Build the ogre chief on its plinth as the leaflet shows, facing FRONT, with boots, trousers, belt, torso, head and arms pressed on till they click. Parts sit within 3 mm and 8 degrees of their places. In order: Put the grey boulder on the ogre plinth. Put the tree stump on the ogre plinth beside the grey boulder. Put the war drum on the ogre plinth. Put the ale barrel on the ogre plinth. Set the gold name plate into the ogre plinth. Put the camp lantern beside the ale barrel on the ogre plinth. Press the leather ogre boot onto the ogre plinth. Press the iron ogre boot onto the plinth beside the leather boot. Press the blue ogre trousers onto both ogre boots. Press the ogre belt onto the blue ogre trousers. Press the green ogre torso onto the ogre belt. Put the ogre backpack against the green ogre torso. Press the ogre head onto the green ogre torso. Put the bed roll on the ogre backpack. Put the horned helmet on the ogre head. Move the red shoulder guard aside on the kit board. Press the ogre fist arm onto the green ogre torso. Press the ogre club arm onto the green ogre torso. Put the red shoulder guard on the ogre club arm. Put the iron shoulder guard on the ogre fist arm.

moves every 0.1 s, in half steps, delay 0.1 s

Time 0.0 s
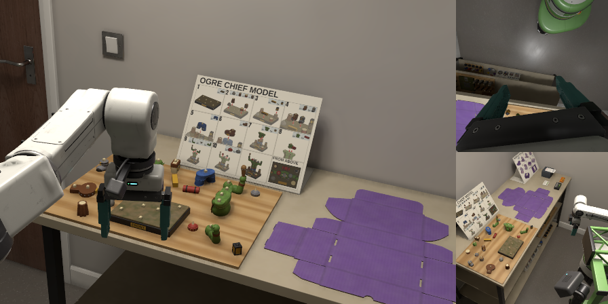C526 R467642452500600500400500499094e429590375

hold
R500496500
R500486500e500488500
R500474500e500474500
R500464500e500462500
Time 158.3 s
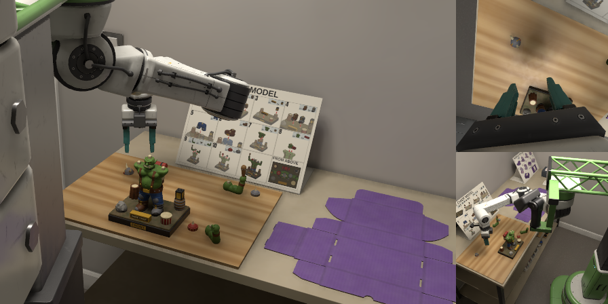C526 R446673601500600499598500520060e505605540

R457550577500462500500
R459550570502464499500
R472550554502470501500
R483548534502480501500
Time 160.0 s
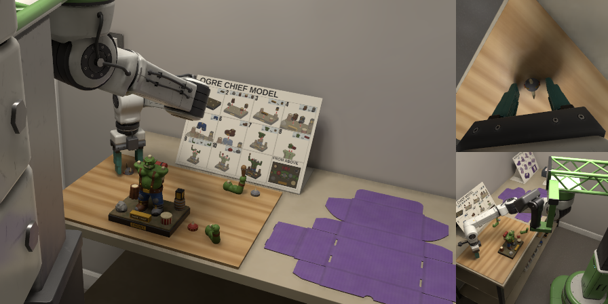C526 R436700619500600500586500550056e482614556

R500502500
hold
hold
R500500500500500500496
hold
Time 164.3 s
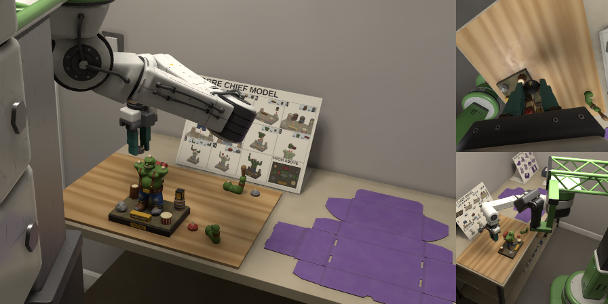C526 R449665584500600500560500580033e508613528

R521454448498484501500e540446472
R521454448498484501500e537446471
R521454448500484500500
R520456446500484500500
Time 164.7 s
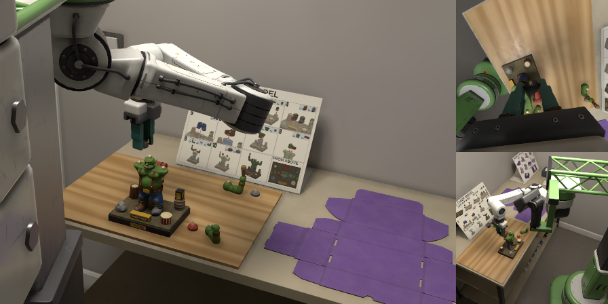C526 R454655573500600501550499586033e516604521

R520456446498482501500e530452460
R522464446498482501500e532440458
R522478446498484501500e524454454
R514506463500490500500e512490461
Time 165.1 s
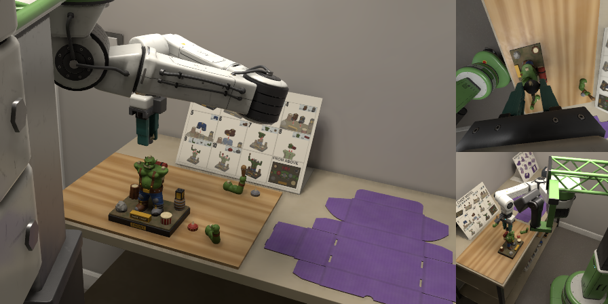C526 R458647562500600500539500592033e522594512

R506528484500494500500
R501530496
R502518499
R500508500
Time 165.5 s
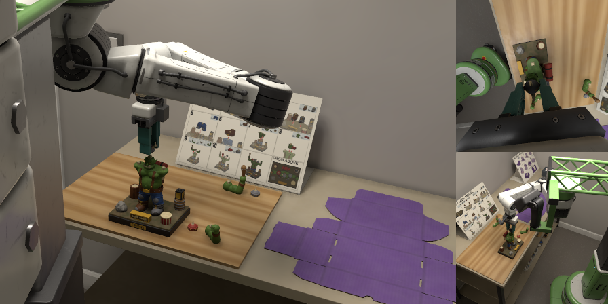C526 R459651558500600500535500594033e524594506

hold
R500500500
R500500500
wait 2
R500504500
R502510501
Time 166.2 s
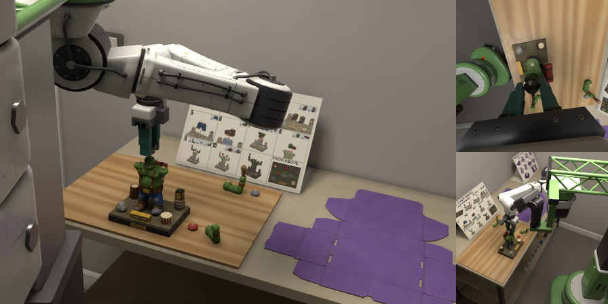C526 R459652558500600500535500594033e524595506

R502514501
R500514500
R500512500
R500512500
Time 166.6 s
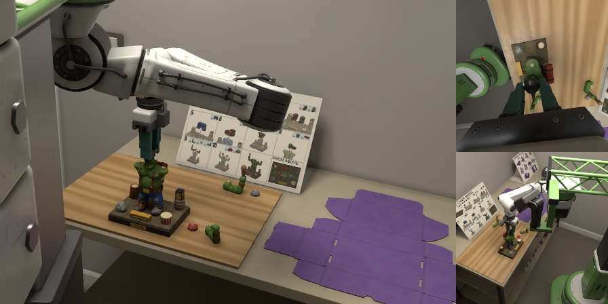C526 R460655558500600500535500594033e523596506

R500508500
hold
hold
R500502500499502498513
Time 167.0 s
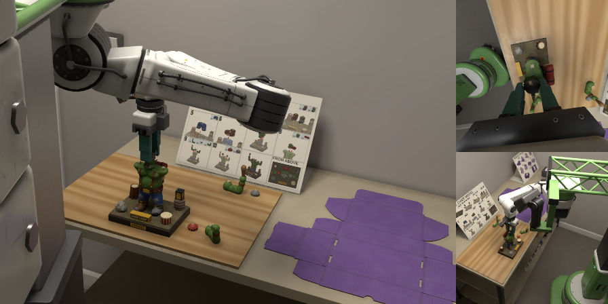C526 R460656558500600500535500594033e523597505

hold
R500500500500500500500
hold
hold
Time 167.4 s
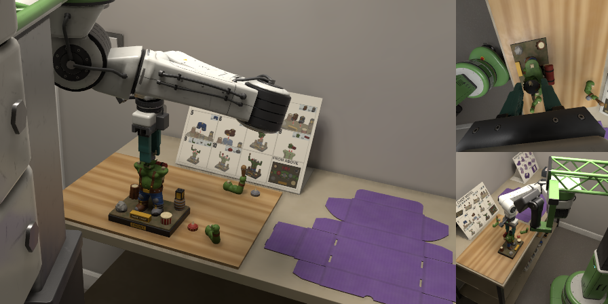C526 R460656558500600500535500594042e523597506

hold
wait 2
R502486499
R507472496500504500500
R534470486500518500500
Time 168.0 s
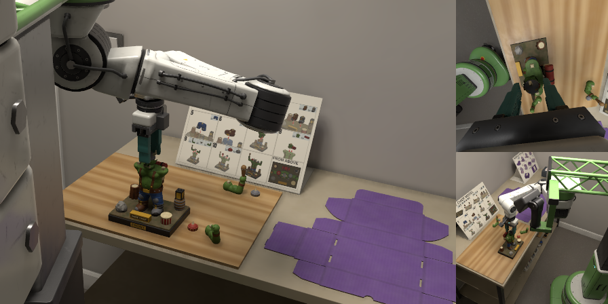C526 R460655558500600500536500593046e523596506

R562482478500532500500e512492426
R579500471500540500500e508502404
R583522470500540500500e501508400
R579544471500538500500e493518409
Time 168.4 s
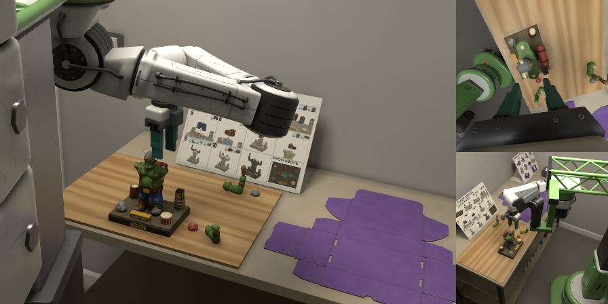C526 R471652554500600500554500584046e526594492

R570560476500536500500
R553578481500532500500
R539590485500526500500
R523598492500516500500e476550475
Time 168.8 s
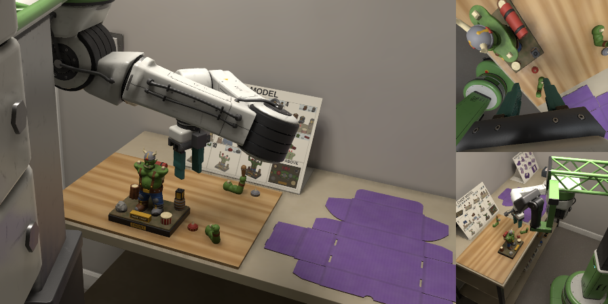C526 R486664549500600500574500567046e523600475

R512596497500510500500e476552488
R504584499e481542497
R502568499e485532500
R500546500
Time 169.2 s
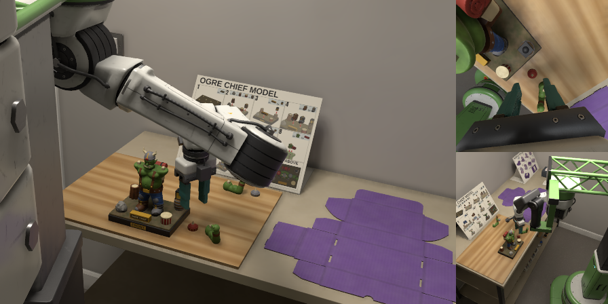C526 R489684548499600500580501560046e518610472

R500528500
R499512498
hold
hold
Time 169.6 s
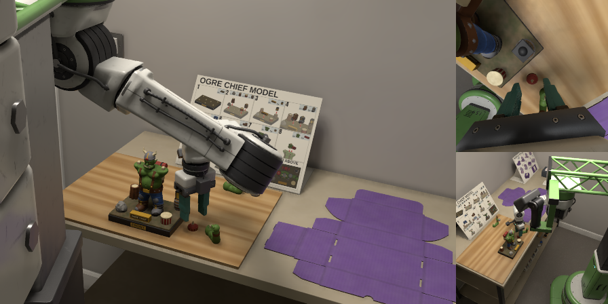C526 R489692548500600500580500561046e517613472

hold
R501508502
R501520502
R501534502
R501538502499500498500
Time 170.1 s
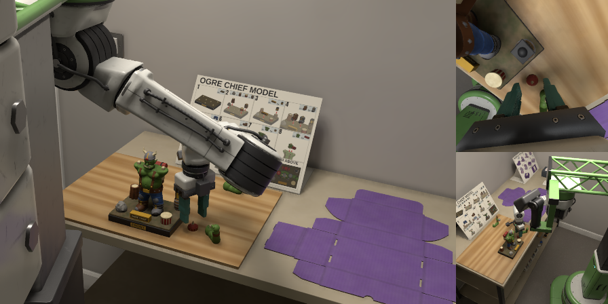C526 R489694548500600500580500560046e517614473

R500532500
R498520501
R500510500
hold
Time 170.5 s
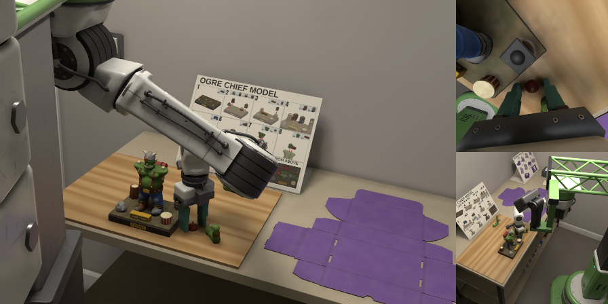C526 R489700548501600499580500560046e515616474

hold
hold
R500498500500500500496
hold
hold
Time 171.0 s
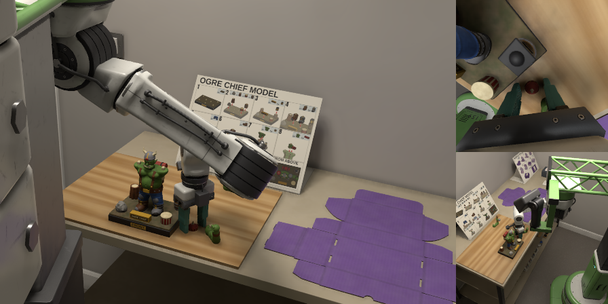C526 R489701548501600500580500560046e515617474

R500500500500500500496
R500500500500500500496
R499500498500500500496
R499500498500500500496
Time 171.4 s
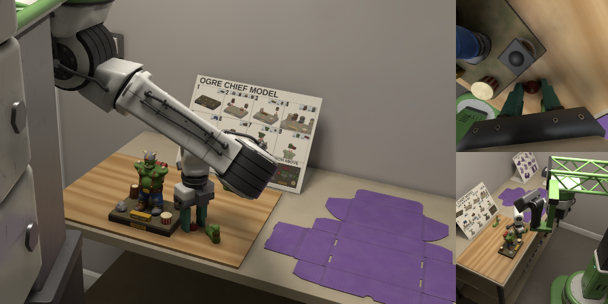C526 R489701548501600500580500560036e515616474

R500498500500500500496
R500498500500500500496
R500500500500500500496
R500500500500500500496e495506495
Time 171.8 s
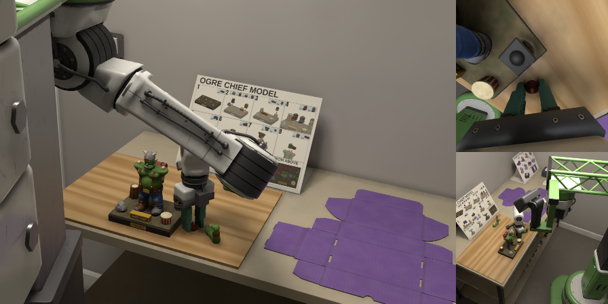C526 R489701548501600500580500560030e515616474

hold
R500500500500500500496
R500500500
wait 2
R500490500
